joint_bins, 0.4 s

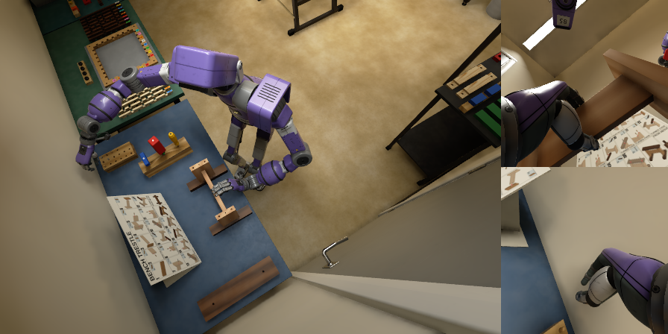R joints 66 67 -41 74 76 -42 -13, 592 -493 963, 20 -9 -98, 97 16 18, 6, tips 15 31 125, 16 61 125, 6 44 74, -10 40 66. L joints 20 36 -48 91 34 65 -15, 410 89 912, 87 -48 0, 3 4 -100, 63, tips 15 -5 124, 21 -84 125, 4 -84 125, -13 -83 122. Torso joints 461. Base. Camera 587 465 2111, -29 -23 -93, -49 87 -6

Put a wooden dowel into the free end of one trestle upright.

134 115 127 81 141 102 117 17 128 128 128 128 128 128 128 128 128 128 128 128 128 128 128 128 128 128 128 127 128 128 128 128 128 128 128 128 128 128 128 128 128 128 128 128
